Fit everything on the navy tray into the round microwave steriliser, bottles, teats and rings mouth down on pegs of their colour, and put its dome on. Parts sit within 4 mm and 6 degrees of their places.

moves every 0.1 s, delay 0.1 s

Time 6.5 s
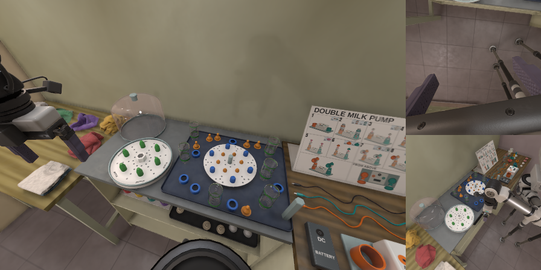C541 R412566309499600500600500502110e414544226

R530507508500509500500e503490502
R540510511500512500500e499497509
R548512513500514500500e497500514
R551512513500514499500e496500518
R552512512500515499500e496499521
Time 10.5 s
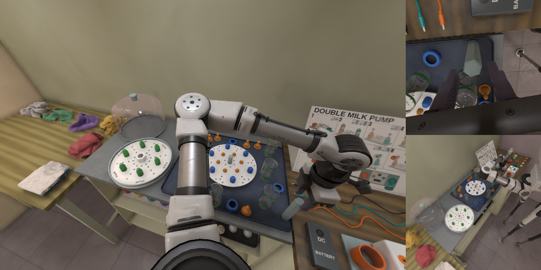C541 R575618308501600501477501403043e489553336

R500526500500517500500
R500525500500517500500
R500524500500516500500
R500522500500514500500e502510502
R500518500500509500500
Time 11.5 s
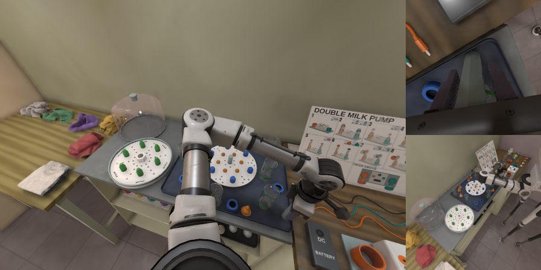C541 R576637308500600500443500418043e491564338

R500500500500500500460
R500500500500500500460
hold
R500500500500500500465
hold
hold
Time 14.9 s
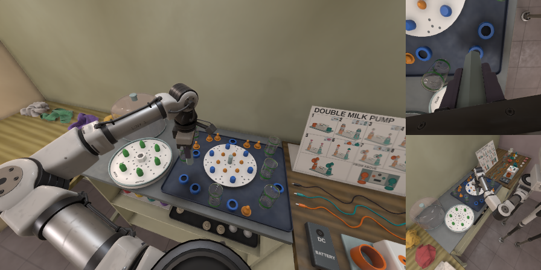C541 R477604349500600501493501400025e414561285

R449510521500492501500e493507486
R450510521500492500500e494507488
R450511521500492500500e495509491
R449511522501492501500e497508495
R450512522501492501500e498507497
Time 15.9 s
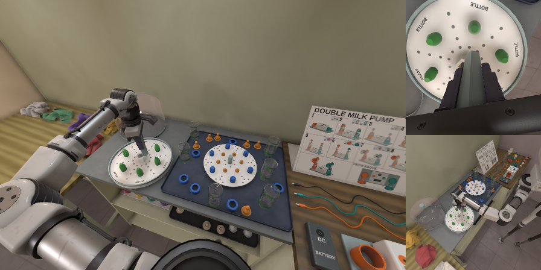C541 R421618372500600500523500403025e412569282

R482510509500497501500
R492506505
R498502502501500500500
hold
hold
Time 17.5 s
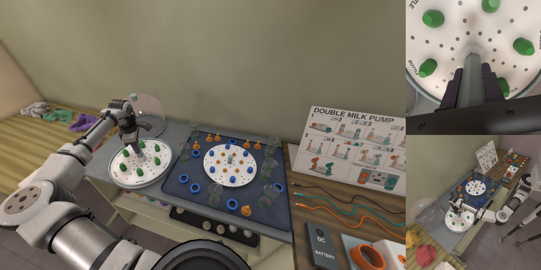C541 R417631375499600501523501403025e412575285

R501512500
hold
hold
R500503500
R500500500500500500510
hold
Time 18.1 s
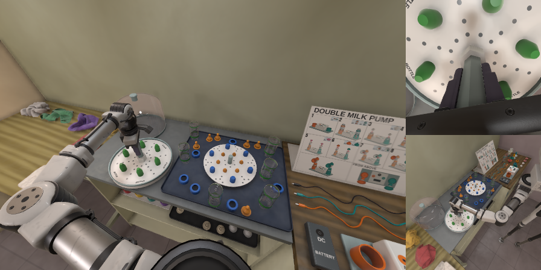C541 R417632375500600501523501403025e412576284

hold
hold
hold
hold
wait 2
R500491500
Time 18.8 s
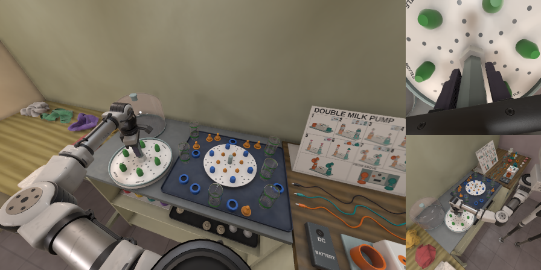C541 R417632375500600501523501403035e412576284

R500480500
R500466500
R502456500e502476502
R509453500e503474503
R519458500499500500532e505478505
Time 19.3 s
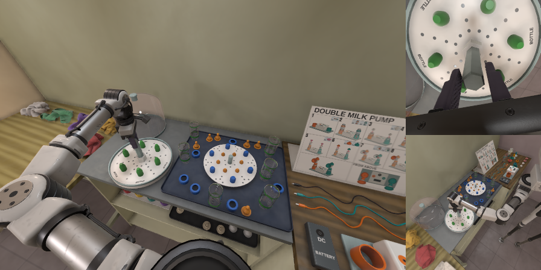C541 R420611375499600501523501403035e413567285

R536475501e505487506
R550493501e505496509
R556504501e505501510
R556509500e506503512
R556511500500500499500e508504516
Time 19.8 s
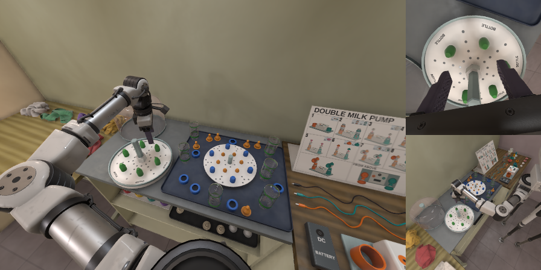C541 R447609375499600501523501403067e416564290

R555513501e509505517
R552515501e511507520
R546516501e512506520
R534515500
R521512500
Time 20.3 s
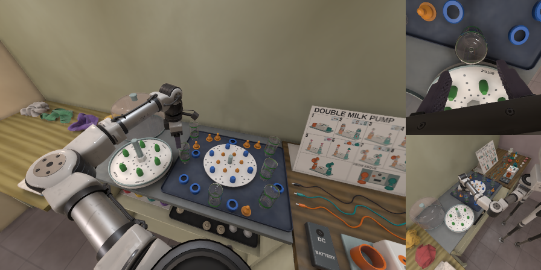C541 R471617376500600501523501403067e421566300

R509507500
hold
hold
hold
R500505501
R500511503500500500493
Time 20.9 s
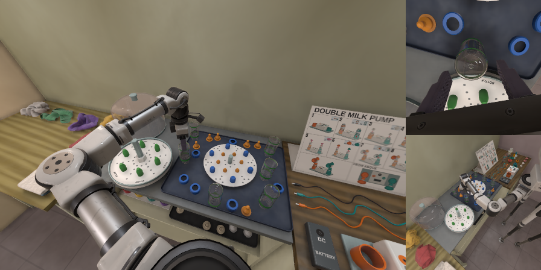C541 R472619376500600501523501403067e422568301

R500518503
R501522501
R500520500e499506499
R500514500500500500493e499503500
R500507500
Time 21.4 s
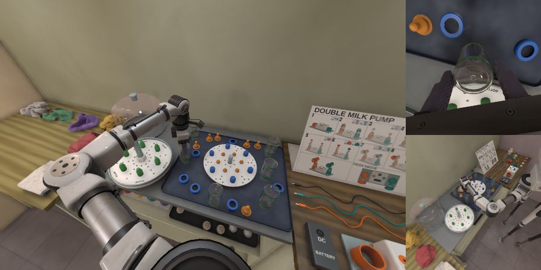C541 R473628377500600501523501403054e422572301

R500503500500500500493
hold
R500500500
hold
R500500500500500500493
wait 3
R500493500
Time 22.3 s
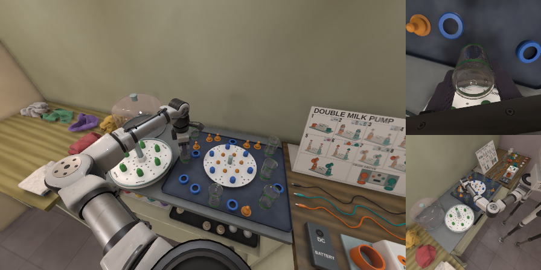C541 R473630377500600501523501403051e422574301

R499484500
R494471500
R489461501
R481457501e498477493
R474458501e497475490
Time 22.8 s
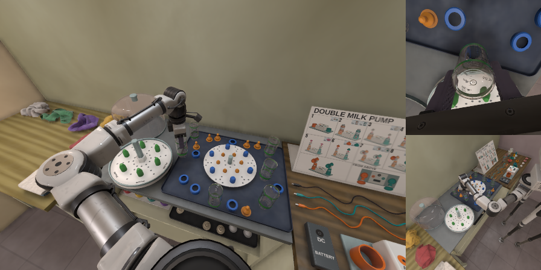C541 R466611377500600501523501403051e421565299

R467460502
R463463503
R459468503
R457472503
R455475503e498487491
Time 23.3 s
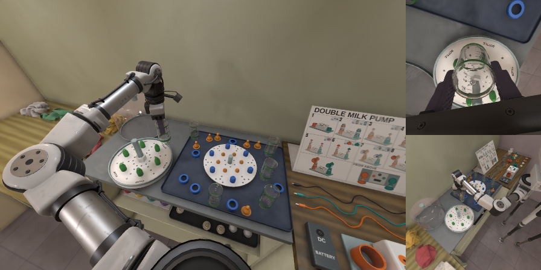C541 R447594378501600501523501403051e420557294

R453478503e499488493
R451482503e500491496
R450487504e501494498
R449492504e502496500
R449497504e503499504
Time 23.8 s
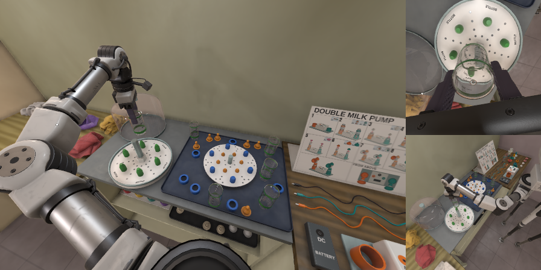C541 R418585380501600501523500403051e420553293

R450505504e504501506
R452514504
R459526503
R470538502
R482544502
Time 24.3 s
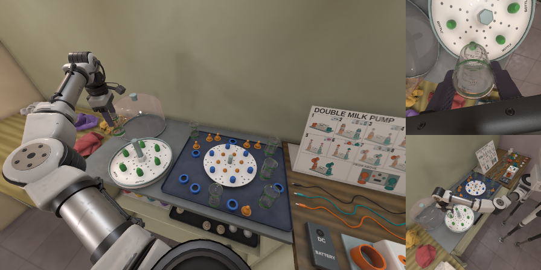C541 R396598381500600501523500403051e421558296

R493543501e493520495
R499534500
R500521500
R500510500
hold
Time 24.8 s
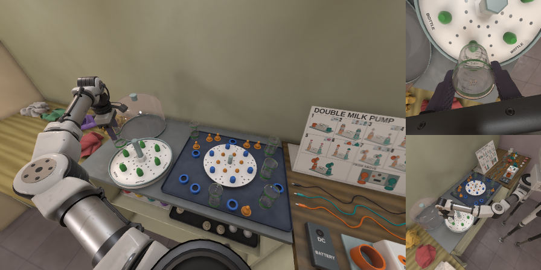C541 R395611382500600501523501403051e418566295

hold
R500500500
R500501500
R500506500
R500512500
R500518500
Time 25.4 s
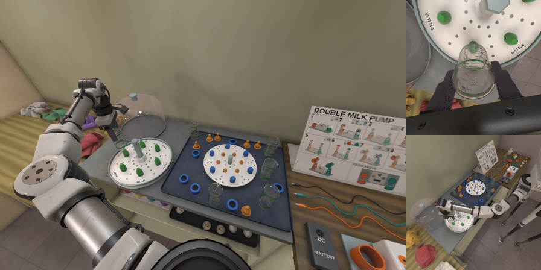C541 R395613382500600501523501403051e418567295

R500520501
R500520501
R500518500
R500513500e499504498
R500509500500500501510e499501498
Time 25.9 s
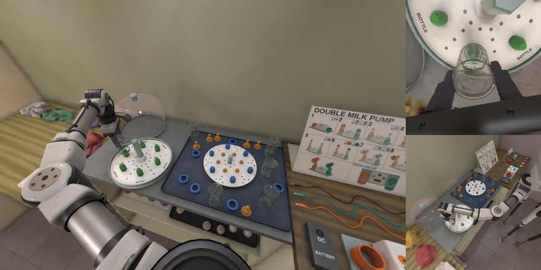C541 R395623382500600501523501403051e417572294

R500505500
hold
hold
hold
hold
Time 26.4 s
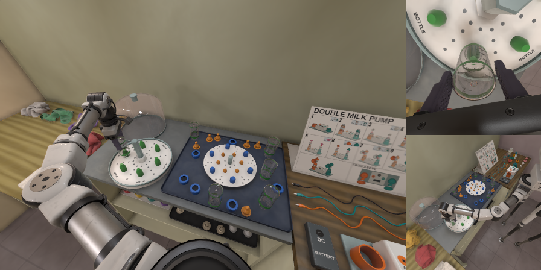C541 R395625382499600501523501403061e417573294

hold
hold
hold
R500492500
R501483500
R506471502
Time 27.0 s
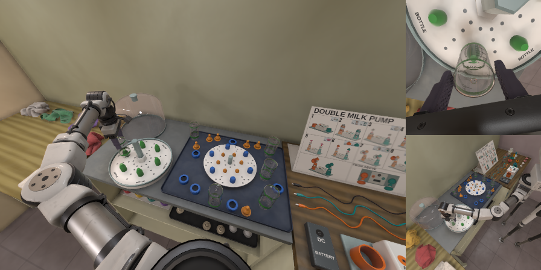C541 R396620382499600501523501403061e417571294

R512463505
R526466511e508481509
R538475516500500499506e510486511
R546485519e512491515
R548491520500500500500e513494517
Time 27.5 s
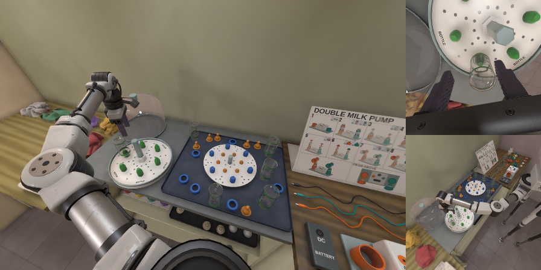C541 R414605390500600501523501403067e422563299

R549497521e515497520
R550499521
R550502521
R549504521
R549506521e521501521
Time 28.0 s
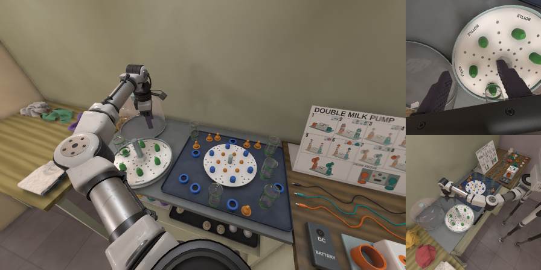C541 R441606401500600501523501403067e431563311

R549507521e524500523
R548508520e526501524
R548510520
R548511520
R548512520
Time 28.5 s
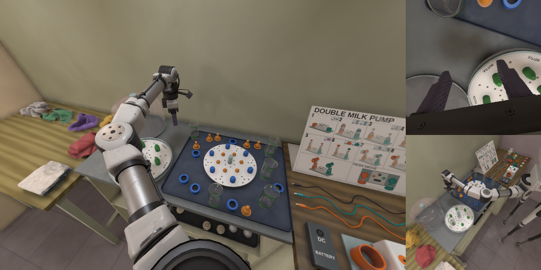C541 R467611412500600501523501403067e446565323

R545514519
R539515517
R528514512e524503513
R517511507
R507505503
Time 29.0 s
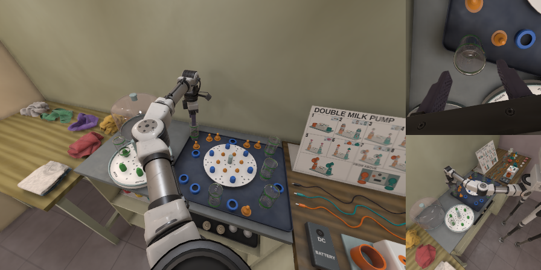C541 R483617419500600501523501403067e460568331

R502502501
hold
hold
R499505501
R499511502500500500493
R499519502
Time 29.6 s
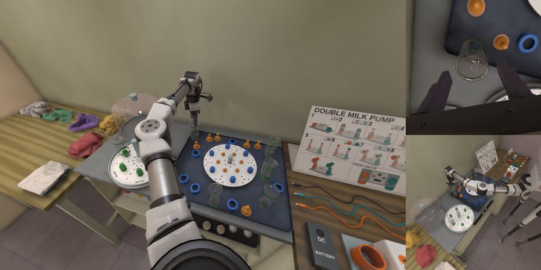C541 R483619420500600501523501403067e461569332

R500523501
R500521500
R500514500500500500493
R500507500
R500502500500500500493
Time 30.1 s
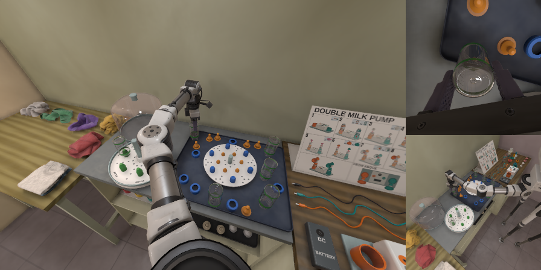C541 R483629420500600501523501403053e460574332

hold
hold
hold
R500500500500500500493
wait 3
R499492500
R497482498
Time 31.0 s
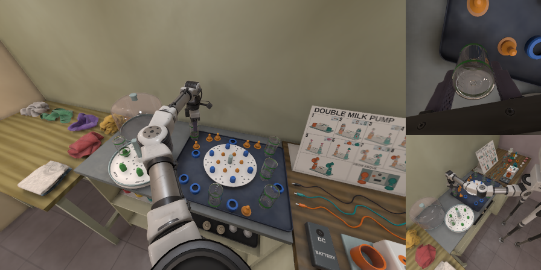C541 R483627420500600501523501403051e460574332

R491470493
R483462487e480480489
R474460481e472477484
R468463477e468481480
R465467474e467484477
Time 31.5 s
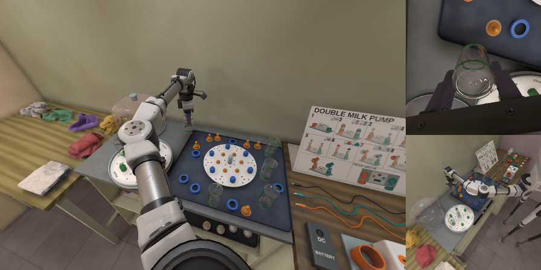C541 R472609412500600501523501403051e448564325

R463470473e468485475
R461473472e469487473
R460475471
R459477470
R459479470
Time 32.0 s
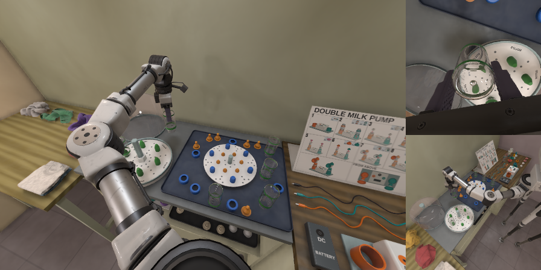C541 R451595396500600501523501403051e431558310

R458481470e476490468
R457483469e479480466
R456485469e481482465
R457488468e482490466
R456492468e483496468
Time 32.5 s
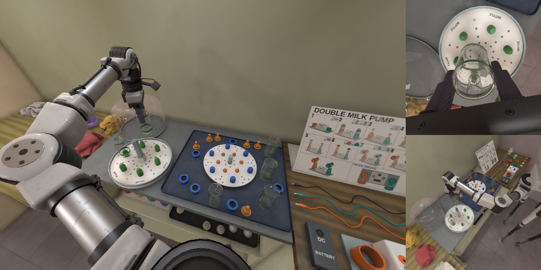C541 R428586379500600501523501403051e420551291

R456496468e484500468
R456502468e485503468
R457509469e486506469
R463523473
R472536480
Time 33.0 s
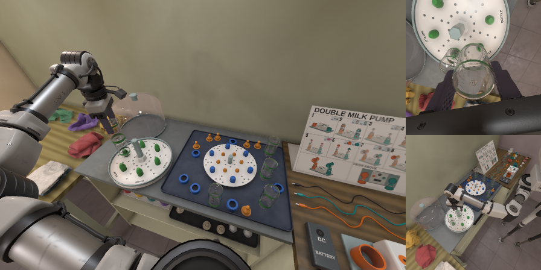C541 R403592361500600501523501403051e411554274

R484545489
R495546496e493523491
R500537500e496516496
R500524500e498510498
R500511500
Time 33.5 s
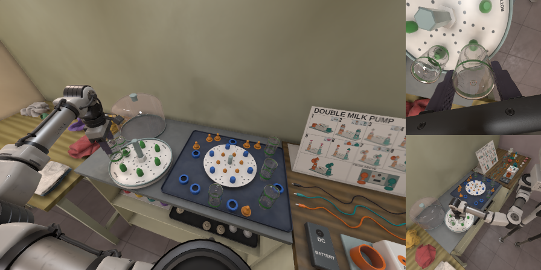C541 R401611359500600501523501403051e408564270

hold
hold
hold
R500506500
R500513501
R500518501
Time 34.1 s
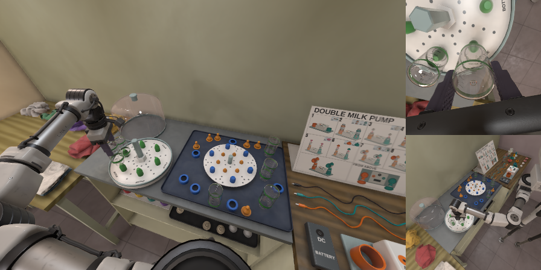C541 R401613359500600501523501403051e408566270

R501521500
R500521500
R500518500e499507499
R500514500e500502499
R500509500500500500510e500502499
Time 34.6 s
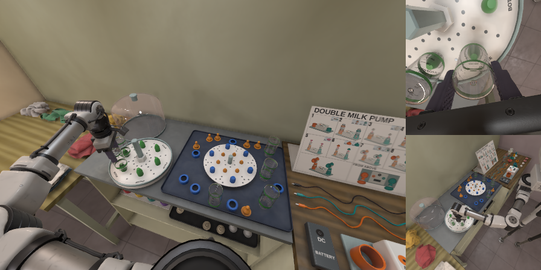C541 R401623360500600501523501403051e407570269

R500504499
R500501500
hold
hold
hold
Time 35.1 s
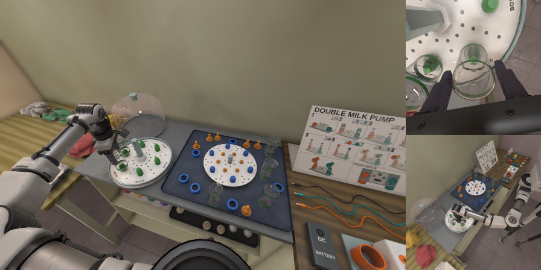C541 R401624360500600501523501403061e407571269

R500500500
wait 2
R500492500
R501482499
R506471498
R514466495500499500500
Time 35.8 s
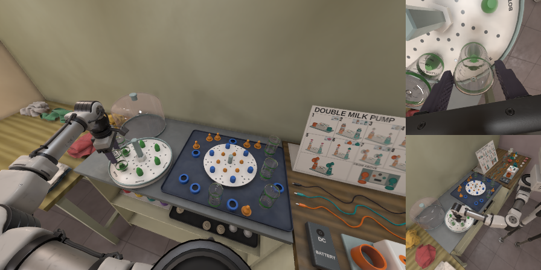C541 R401619359500600501523501403061e408568269

R529473489500497500500e499485489
R544484484500495500500e498489486
R551493482500495500500e498493486
R552497481500495499505e499495490
R552499481499495499500e499497492
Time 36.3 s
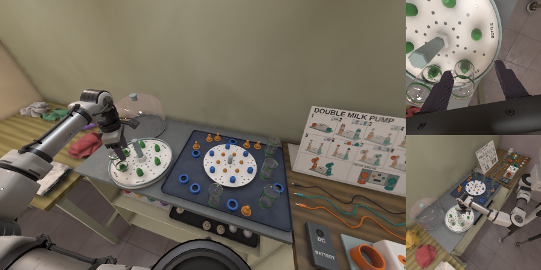C541 R424609351499600501530501405061e407563262

R552500481499495500500e500497497
R553501481500495500500e500497498
R553502481500495499500e501497502
R553502481500495499500e502495506
R553503482500495499500e503495511
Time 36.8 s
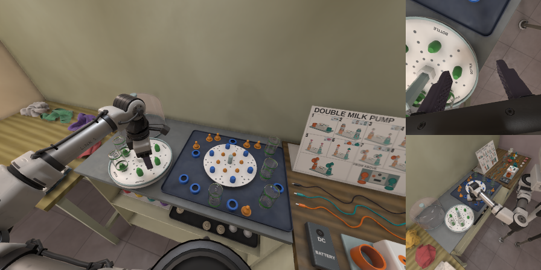C541 R449609342499600501538501408066e407560262

R552504482500495499500e504496515
R552505482500496499500e505494518
R553505481500496499500e507494523
R552505481500495499500e509492526
R552506481499495500500e511491532
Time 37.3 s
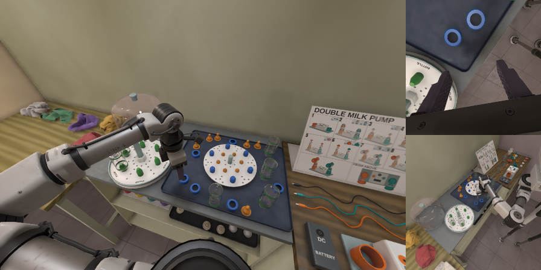C541 R478612332499600501546501411066e410557273

R551508482499495500500e514491536
R549509483500495499500e518492537
R544510484500496499500e519493535
R532510488500497499500
R520509493
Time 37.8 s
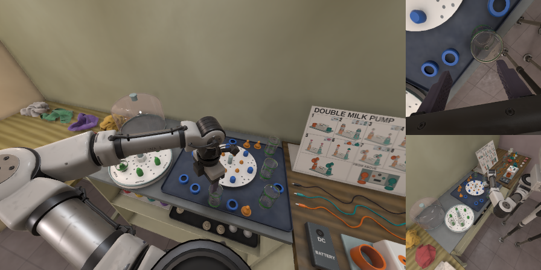C541 R503617322499600501554501416066e419552292

R509505497
hold
hold
R501505500
R502512499500500500493
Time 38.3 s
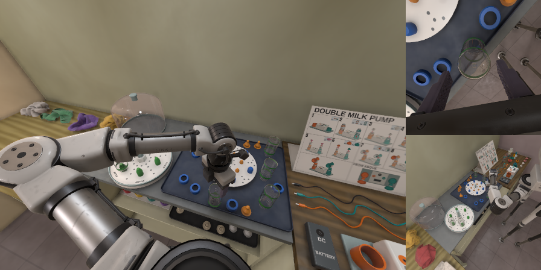C541 R507619321500600501554501416066e421553294

R501519499
R500523500
R500520500
R500514500500500500493e502502503
R500507500500500500493e503498502
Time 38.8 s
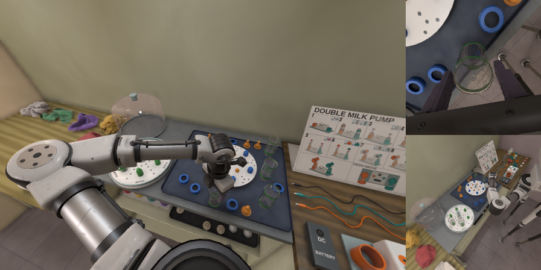C541 R508629321500600501554500416056e421557297

R500501500500500500493e502499501
R500500500500499500493e500501500
hold
R500500500500500500493
hold
